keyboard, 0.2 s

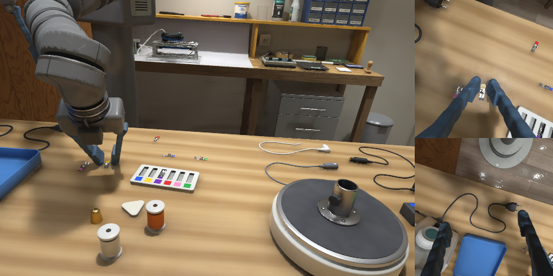R -458 143 642, 0 100 0, 91 0 41, 124. L -194 302 499, -8 87 49, 99 0 16, 14. Camera 319, 2 44 90, 100 -5 0

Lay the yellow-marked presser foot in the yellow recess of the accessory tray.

L> x4
